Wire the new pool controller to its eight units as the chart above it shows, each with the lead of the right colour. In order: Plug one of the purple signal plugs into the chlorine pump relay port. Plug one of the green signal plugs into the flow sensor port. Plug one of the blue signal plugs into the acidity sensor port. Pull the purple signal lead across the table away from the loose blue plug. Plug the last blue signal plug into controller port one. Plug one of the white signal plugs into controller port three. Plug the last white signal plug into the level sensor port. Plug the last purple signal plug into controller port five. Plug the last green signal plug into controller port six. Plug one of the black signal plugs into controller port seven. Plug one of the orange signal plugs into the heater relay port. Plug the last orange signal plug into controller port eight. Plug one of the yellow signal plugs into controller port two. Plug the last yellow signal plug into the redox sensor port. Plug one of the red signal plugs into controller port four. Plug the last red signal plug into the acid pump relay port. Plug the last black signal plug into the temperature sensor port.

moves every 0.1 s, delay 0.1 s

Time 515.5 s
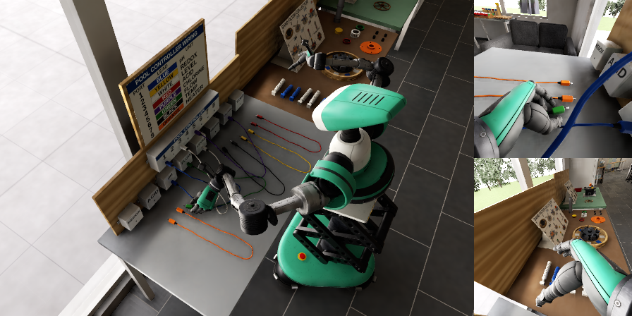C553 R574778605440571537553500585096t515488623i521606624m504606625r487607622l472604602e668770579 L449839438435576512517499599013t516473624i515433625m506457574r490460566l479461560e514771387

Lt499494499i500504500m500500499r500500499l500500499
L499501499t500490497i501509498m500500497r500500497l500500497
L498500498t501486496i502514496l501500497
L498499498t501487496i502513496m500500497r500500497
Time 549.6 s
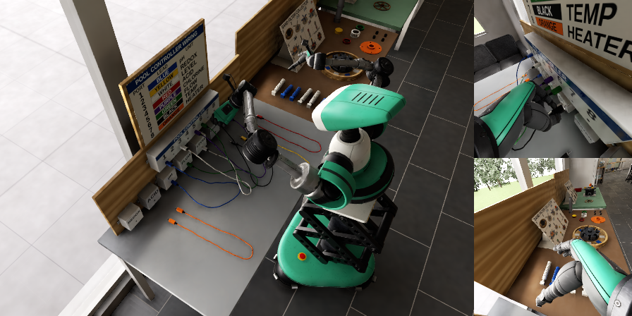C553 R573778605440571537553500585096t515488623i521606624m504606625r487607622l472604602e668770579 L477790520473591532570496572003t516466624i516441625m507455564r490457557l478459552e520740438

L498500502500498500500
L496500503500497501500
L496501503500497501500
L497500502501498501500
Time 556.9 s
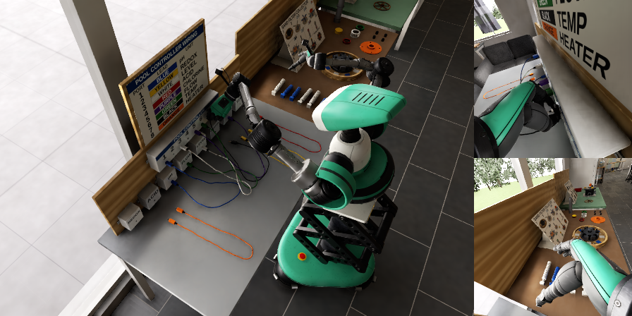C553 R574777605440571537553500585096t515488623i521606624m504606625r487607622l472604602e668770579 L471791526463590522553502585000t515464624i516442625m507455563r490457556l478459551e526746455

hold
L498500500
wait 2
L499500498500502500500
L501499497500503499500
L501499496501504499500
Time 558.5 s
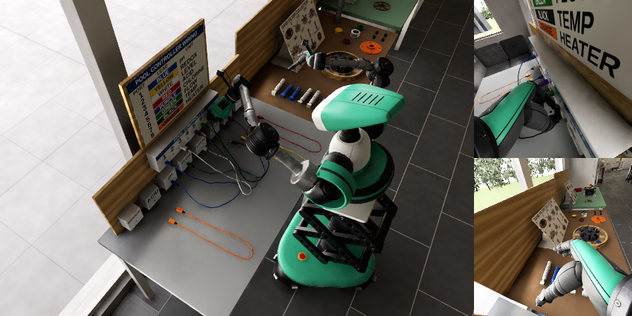C553 R573778605440571537553500585096t515488623i521606624m504606625r487607622l472604602e668770579 L472790524466590526559500580002t516465624i516442625m507455562r490456555l478458550e523744450

hold
hold
L500500499
L500501500
L501501499
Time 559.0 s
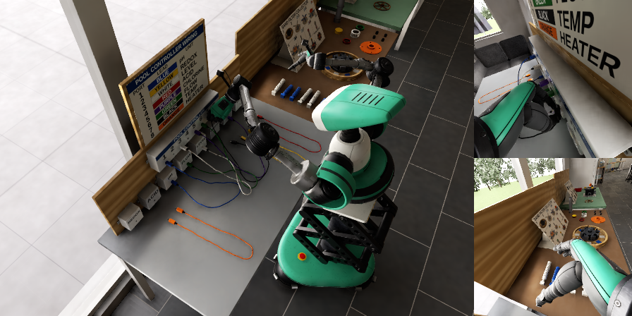C553 R573778605440571537553500585096t515488623i521606624m504606625r487607622l472604602e668770579 L472790524466590526559500580002t516465624i516442625m507455562r490456555l478458550e523744450

L502500498
hold
hold
hold
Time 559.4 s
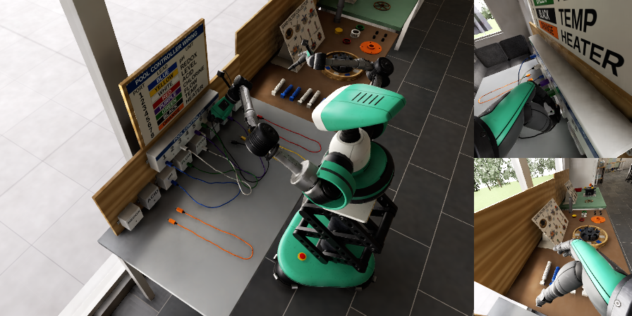C553 R573778605440571537553500585096t515488623i521606624m504606625r487607622l472604602e668770579 L472791524466590526559500580002t516465624i516442625m507455562r490456555l478458550e523744449

hold
Lt502487496i502513495
Lt501496499i501505499
Lt500501500i500499500
Lt500501500i500499500
Lt500501500i500498500
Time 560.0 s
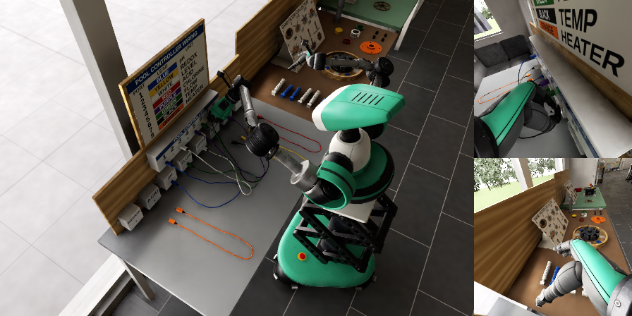C553 R573778605440571537553500585096t515488623i521606624m504606625r487607622l472604602e668770579 L472791524466590526559500580004t516467624i516441625m507454562r490456555l478458550e523744449

Lt500502500i500498500
Lt500505500i499495500m500500502r500501502l500501501
Li499495500m500501503r500501504l501502505
Lm500502507r500502507l500502503
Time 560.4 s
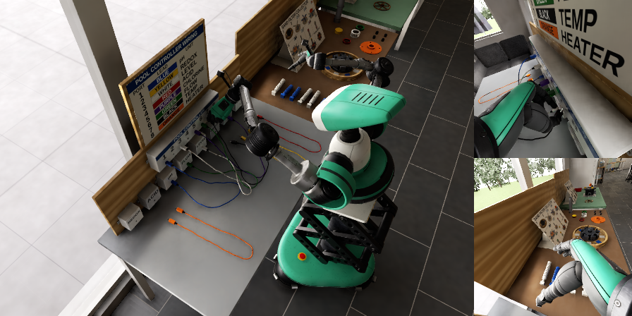C553 R573778605440571537553500585096t515488623i521606624m504606625r487607622l472604602e668770579 L472791524466590526559500580008t516469624i516438625m507454563r490457555l478458550e523744449

Lm499501504r500501504l501502505
Lm499501506r500503504l500500503
Lm499500505r500502504l500500503
Lm500500505l500500503
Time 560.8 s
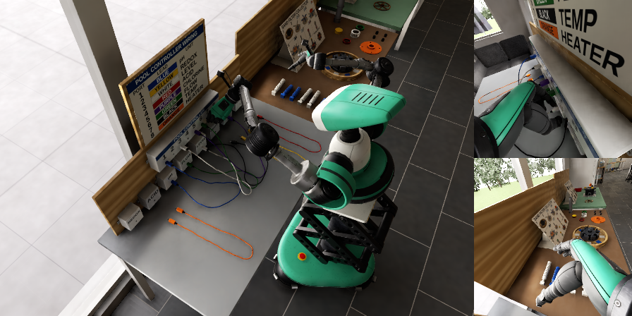C553 R573778605440571537553500585096t515488623i521606624m504606625r487607622l472604602e668770579 L472791524466590526559500580012t515472624i515434625m506456569r490459562l478460556e523744449

Lm500500502
Lm500500502r500499502l501501502
L501500500501500500500
L501500499502499502500
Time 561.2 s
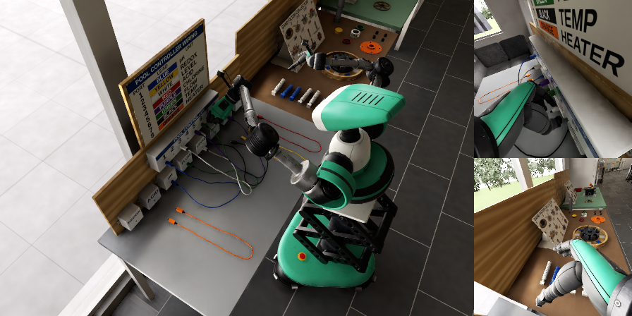C553 R573778605440571537553500585096t515488623i521606624m504606625r487607622l472604602e668770579 L472791524466590526559500580012t515472624i515434625m506457574r490460566l478461559e523744449

L502500499504499505500
L503500498506498509500
L504500497508497512500
L504501497508497512500e502491493
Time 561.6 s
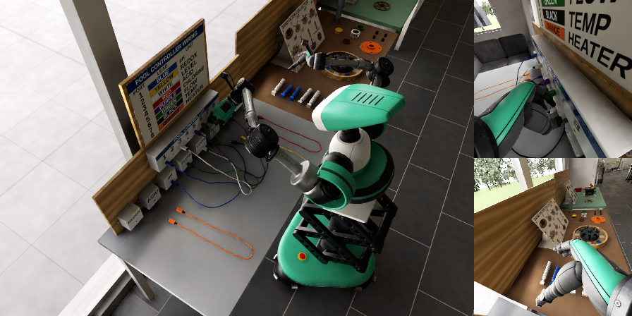C553 R573778605440571537553500585096t515488623i521606624m504606625r487607622l472604602e668770579 L473790524457585531558500582012t515472624i515434625m506457574r490460566l479461559e523743447

L503501498508497511500e502493495
L503500499507497510500
L502500498505498508500
L501500499504499505500
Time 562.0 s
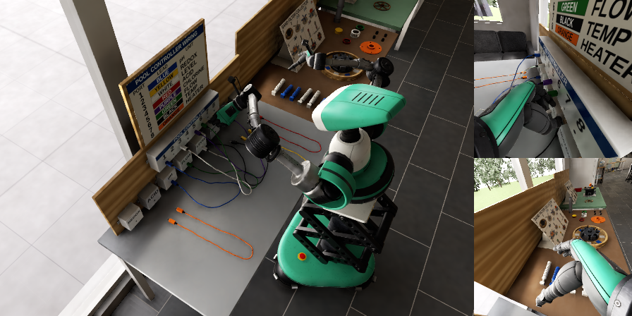C553 R573778605440571537553500585096t515488623i521606624m504606625r487607622l472604602e668771579 L473790523443573538554499584012t515472624i515434625m506457574r490460566l479461559e523740445

L501500499502499503500
hold
hold
hold
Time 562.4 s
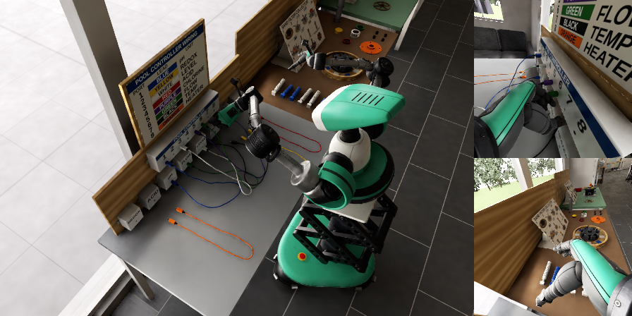C553 R573778605440571537553500585096t515488623i521606624m504606625r487607622l472604602e668771579 L474790523440570539553499585012t515472624i515434625m506457574r490460566l479461559e523740444

Lt499495500i500505500
hold
Li501506500
Lt500496500i501506500
Lt501496500i501506500
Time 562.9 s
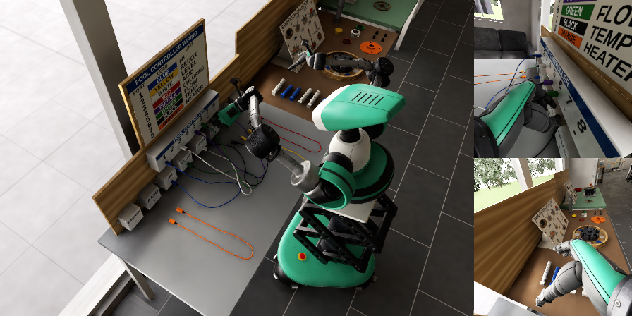C553 R573778605440571537553500585096t515488623i521606624m504606625r487607622l472604602e668770579 L474790523440570539553499585006t515468624i515438626m506457574r490460566l479461559e523740444

Lt500496500i500506500
Lt500496500i500506500
Lt500496500i501506500
Lt500496500
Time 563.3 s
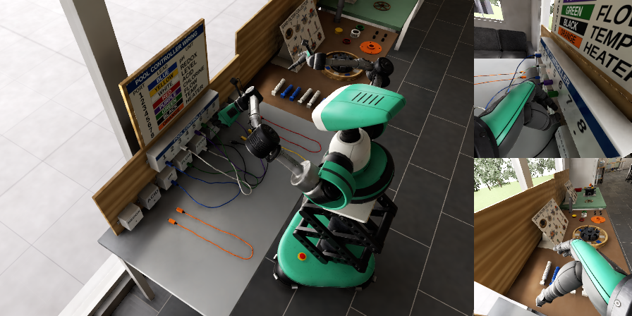C553 R573778605440571537553500585096t515488623i521606624m504606625r487607622l472604602e668770579 L474790523440570539553499585000t515464624i516445626m506457574r490460566l479461559e523740444

Lt500495500
Lt500496500i500501500
Lt500495498i500506498m500500499r500500499
Lm500500497r500500497l500500498
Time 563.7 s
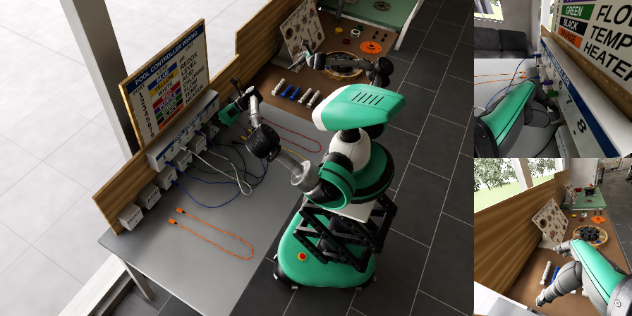C553 R573778605440571537553500585096t515488623i521606624m504606625r487607622l472604602e668770579 L474790523440570539553499585000t515460625i517448626m506457574r490460566l479461559e523740444

Lt500496498i501506498
Lm500500497r500500497l501500497
Lm500500497r500500497l501499498
Lr500499498l500499498
L502497498m500500498r500499498
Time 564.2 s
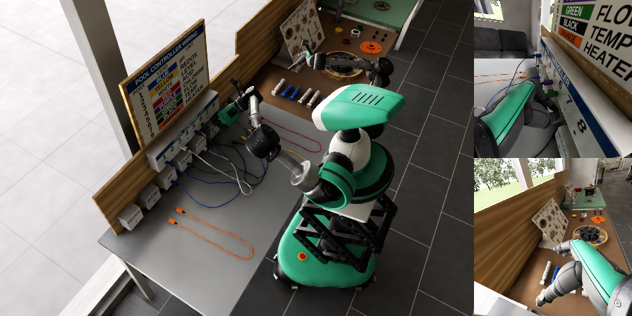C553 R573778605440571537553500585096t515488623i521606624m504606625r487607622l472604602e668770579 L474790523440570539553499585000t515460624i517449625m506457570r490460562l479461556e523740444

L505494496
L511489493
L518484488
L525482484i501504499
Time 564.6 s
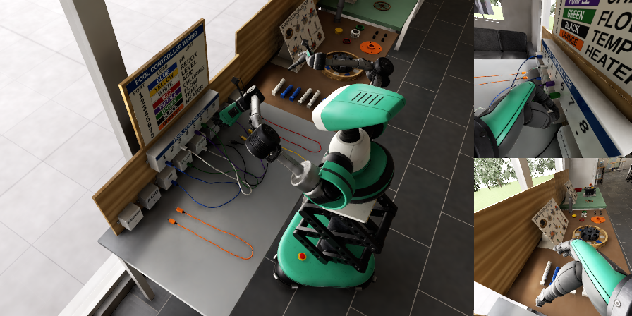C553 R573778605440571537553500585096t515488623i521606624m504606625r487607622l472604602e668771579 L476788522440570539553499584000t515460624i517449625m506457569r490459561l478460555e523738442

L531487480
L529492481t501496499
L521495486
L512498492
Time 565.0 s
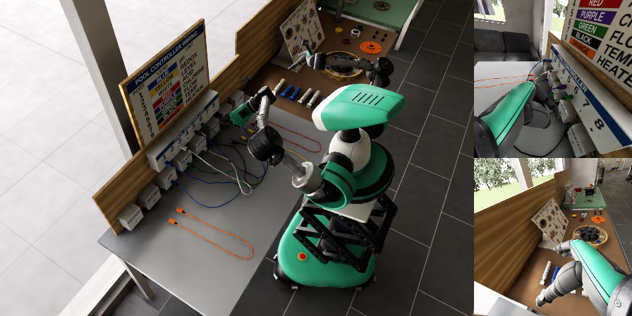C553 R573777605440571537553500585096t515488623i521606624m504606625r487607622l472604602e668770579 L487782514440569539554499584000t515460624i517449626m506457569r490459561l478460555e525733435

L505499497
hold
hold
L500500500
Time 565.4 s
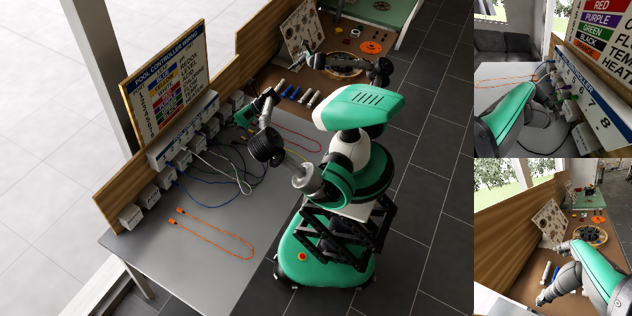C553 R573778605440571537553500585096t515488623i521606624m504606625r487607622l472604602e668771579 L491782512440570539553499585000t515461624i517449625m506457569r490459561l478460555e525732434

L504502500500501500500i500503499
L511505500499504498500t500496498
L521509500497509496500
L532514499496513495500i501503499
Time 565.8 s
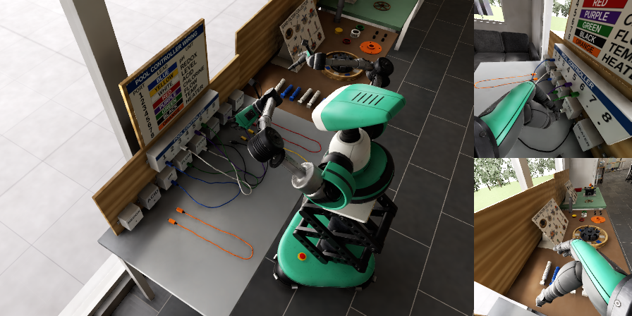C553 R573778605440571537553500585096t515488623i521606624m504606625r487607622l472604602e668771579 L494783512443571541557499582000t515461624i517450625m506457569r490459561l478460555e525732433

L536523499495514495500t500496499
L533533500495513494500
L523543500497510495500e495510508
L512550500t500496499i500500499e494514514
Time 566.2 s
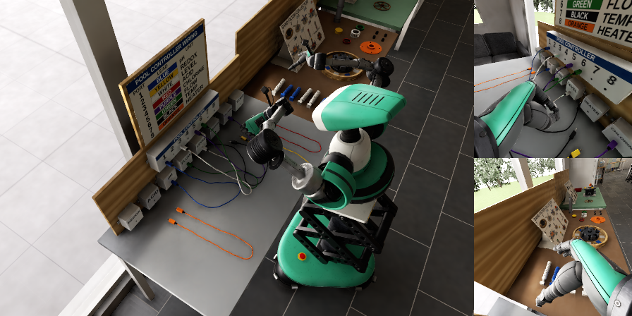C553 R574777605440571537553500585096t515488623i521606624m504606625r487607622l472604602e668770579 L508795513456578545572499570000t515462624i518451625m506457569r490459561l478460555e524733432

L504551500499502499500m500500501r500500501e493518518
L501549501l501500501e493520519
L500542500500500500500i500499500e495518517
L500535500t500496498m500500501r499500501
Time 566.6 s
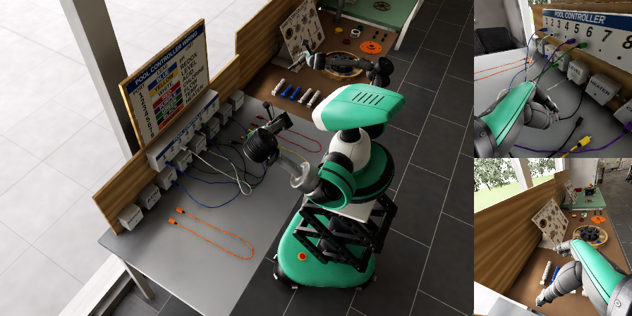C553 R573778605440571537553500585096t515488623i521606624m504606625r487607622l472604602e668770579 L510817513459579546574499568000t515462624i518451625m506457569r491459562l479460556e521740439

L500525500t500497498
L500517500
L500509499t500495499i500500499
L500504499m500500499r500500499l500500499
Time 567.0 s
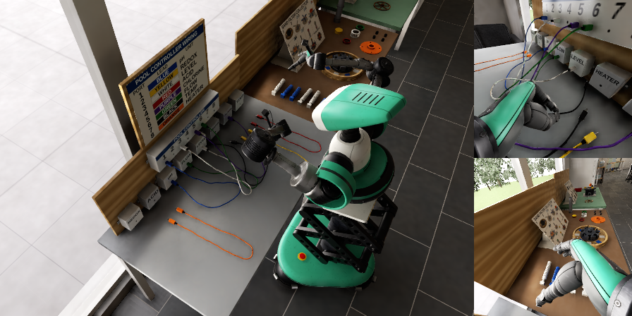C553 R573778605440571537553500585096t515488623i521606624m504606625r487607622l472604602e668770579 L510827513459579546573499568000t515463624i518451625m506457570r490459562l479460556e520746444

hold
L500499500m500500498
Lt500496498i500499500
Lm500499500
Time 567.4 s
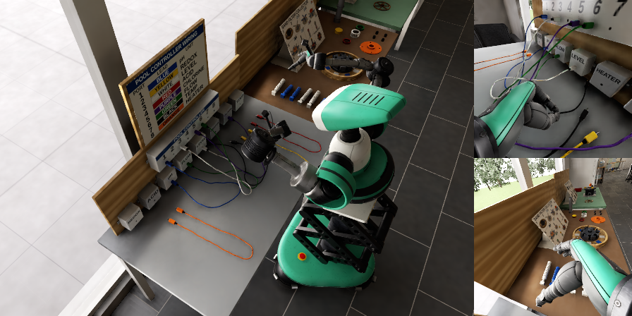C553 R573778605440571537553500585096t515488623i521606624m504606625r487607622l472604602e668770579 L510827513459579546574499568000t514462624i518451625m506457569r490459561l479460556e519746444

Lm500500501
L499500500
L497503502t500500499i500494501m500500501r500500501l500500501
L494506504t500508500i499485502m500500503r500500502l501501502e495509499
L492507505t500513500i498478502m500500505r500501503l501501504e493514499
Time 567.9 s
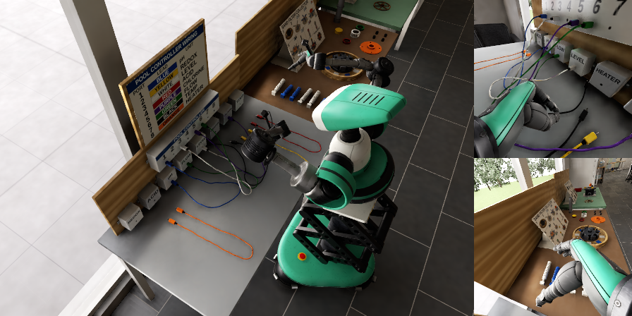C553 R573777605440571537553500585096t515488623i521606624m504606625r487607622l472604602e668770579 L509828514459579546574499568000t514463623i518450625m506456570r490459562l478460556e519747445

L491508504i498482501r500501503e493515499
L492507505t500506500i498490498r500500502l500500502
L493509504r500500502
L493508505i499499499
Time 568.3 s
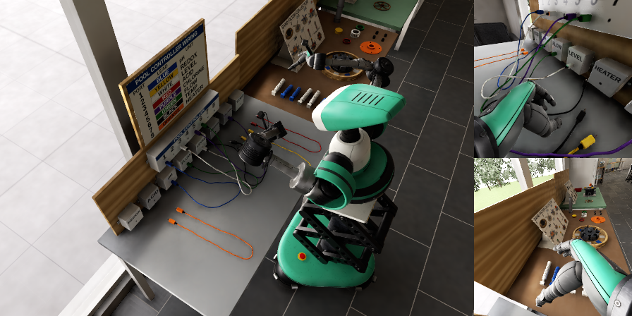C553 R573778605440571537553500585096t515488623i521606624m504606625r487607622l472604602e668770579 L506831516459579546573499568016t514475624i516432626m506456574r490460565l479461559e517752445

L493509504500500499500t500499501
L496511503
L498512501e496514501
L499512500e494516498
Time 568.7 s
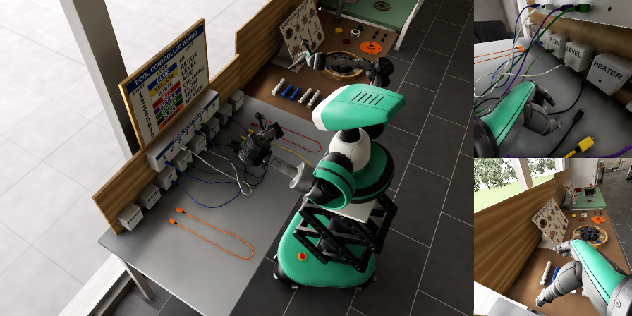C553 R573778605440571537553500585096t515488623i521606624m504606625r487607622l472604602e668770579 L503836518459579546573498568016t514474624i515431626m506456574r490460566l479461560e517755446

L499509500e496512499
L500505501t501499500e498507500
hold
Lt500499500
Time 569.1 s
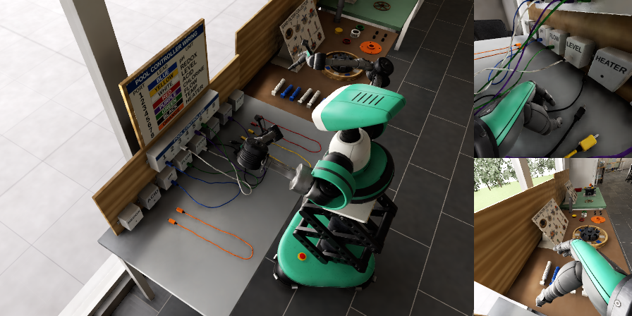C553 R573778605440571537553500585096t515488623i521606624m504606625r487607622l472604602e668770579 L503839518459579546573498568015t515473624i515431626m506456574r490460566l479461560e515760446

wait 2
L500502500
L500503500
Lt500499500
Lt500495499i501504499m500500499r500500499l500500499
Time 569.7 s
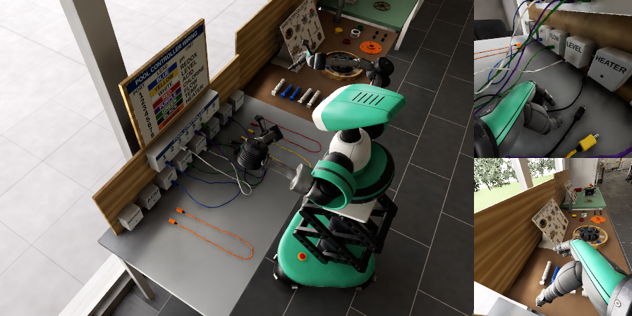C553 R574777605440571537553500585096t515488623i521606624m504606625r487607622l472604602e668770579 L503839518459579546573498568014t516473624i515431625m506456574r490460566l479461560e515760446

L500503499500500500500t500490498i501509498m500500497r500500497l501500497
Lt500489497i501511497
Lm500500497r500500497
L500500500t499495499i500505499m500500497r500500497l501500497
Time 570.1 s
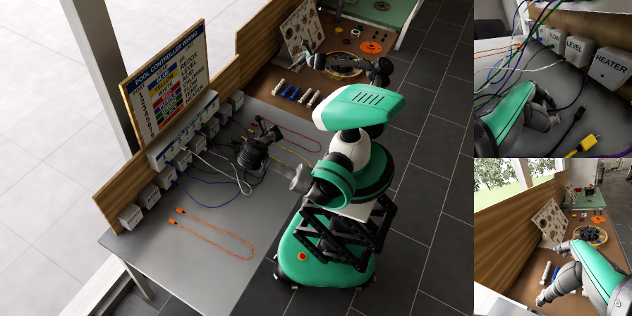C553 R573778605440571537553500585096t515488623i521606624m504606625r487607622l472604602e668770579 L503840518459579546573498568000t517463622i516440623m506456571r490460563l479461557e515761446

L500499500t499496499i500504499m500500497
L500498500i500504499m500500497r500500497
Lt500496499i501504499m500500497r500500497l500500498
Lm500500497l500500498
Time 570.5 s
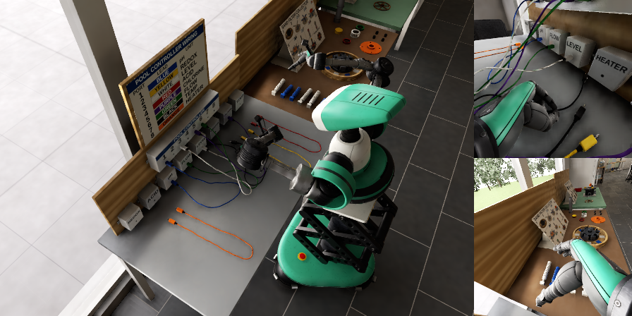C553 R573778605440571537553500585096t515488623i521606624m504606625r487607622l472604602e668770579 L503840518459579546573498568000t516459621i517445622m506456568r490460560l479461554e515760446

Lt499507503i499492503m500500507r500499506l500500505
Lt499504503i499495503l500500506
Lt499502503
Lt499498501i499501501l500500502
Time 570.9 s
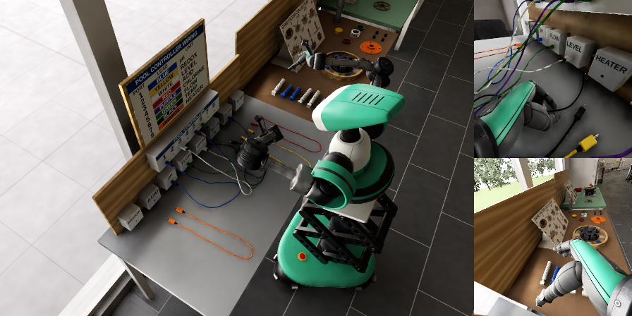C553 R573778605440571537553500585096t515488623i521606624m504606625r487607622l472604602e668770579 L503839518459579546573498568000t516462623i516440624m506457572r490460564l479461558e515760446

Lt499496500i500503500
Lt499495500i500504500
Lt499496500i500505500
Lt499495500i500504500
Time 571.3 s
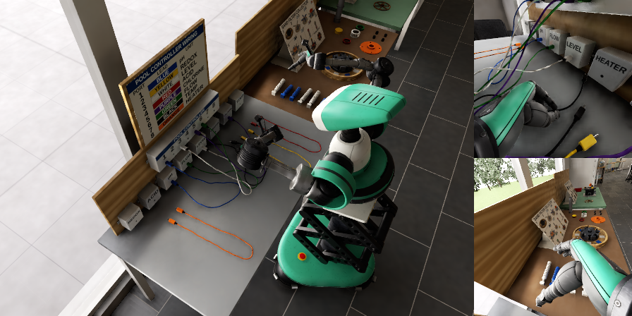C553 R573778605440571537553500585096t515488623i521606624m504606625r487607622l472604602e668770579 L503839518459579546573498568000t516458625i516443625m506456574r490459566l479461559e515760446

L500500500t499495500i501505500
L500500499i501505499
L504498496500499500500i501506499
L509496491500498500500i501507499
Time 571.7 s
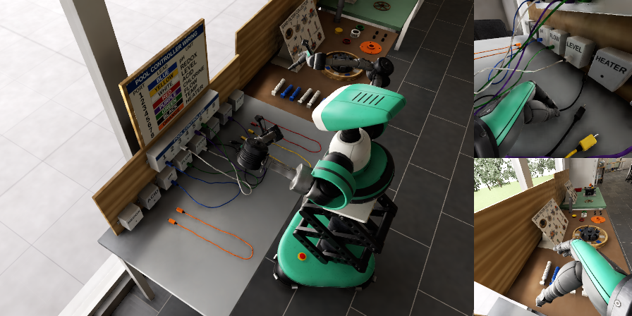C553 R573778605440571537553500585096t515488623i521606624m504606625r487607622l472604602e668770579 L503839517459579546573498568000t516457626i516445626m506456574r490459566l479461559e515760446

L513495488500497500500
L514495485500497500500t500493498i501505499
L515497484500497500500t500487496i501509497m500500499r500500499l500500499
L514499484t501482494i502513495m500500497r500500497l501500497
